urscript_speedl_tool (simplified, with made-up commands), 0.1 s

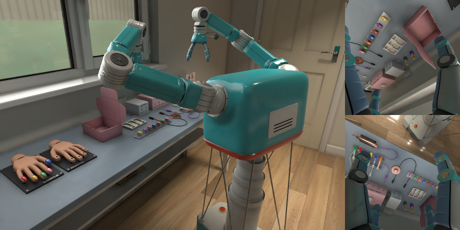R 140 189 1289, 0 100 0, -82 0 -57, 126, tips 0 -73 123, 72 0 123, 0 72 123, -72 0 123. L -192 239 1080, -21 93 29, -65 9 -76, 126, tips 0 73 123, 96 0 108, 0 -73 123, -96 0 108. Base. Camera 560, 0 37 93, 100 0 0

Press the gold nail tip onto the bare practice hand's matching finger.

right: speedl(in_tool([0.000, 0.000, 0.000, 0.00, 0.00, 0.00]), a=5)
right: rq_move(0)
right: set_thumb([0.000, 0.000, 0.000])
right: set_index([0.000, 0.000, 0.000])
right: set_middle([0.000, 0.000, 0.000])
right: set_ring([0.000, 0.000, 0.000])
left: speedl(in_tool([0.087, 0.060, 0.003, -0.21, 0.47, -0.12]), a=5)
left: rq_move(0)
left: set_thumb([0.000, 0.000, 0.000])
left: set_index([0.000, 0.000, 0.000])
left: set_middle([0.000, 0.000, 0.000])
left: set_ring([0.000, 0.000, 0.000])
set_base([0.000, 0.000, 0.00])
